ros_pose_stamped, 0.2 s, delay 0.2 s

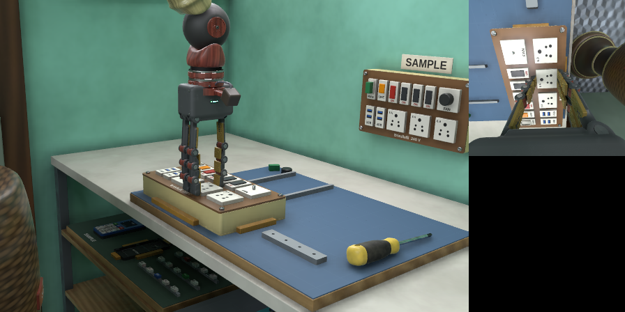R 488 129 86, 0 0 -100, -92 -39 0, 47. Camera 304 -818 380, 24 94 -25, 97 -24 2
pose: {position: {x: 0.4881, y: 0.1287, z: 0.0860}, orientation: {x: 0.835, y: -0.551, z: 0.001, w: 0.000}}
gripper: {position: 0.0466}

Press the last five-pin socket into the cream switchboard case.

pose: {position: {x: 0.4886, y: 0.1287, z: 0.0935}, orientation: {x: 0.835, y: -0.550, z: 0.001, w: 0.000}}
gripper: {position: 0.0616}
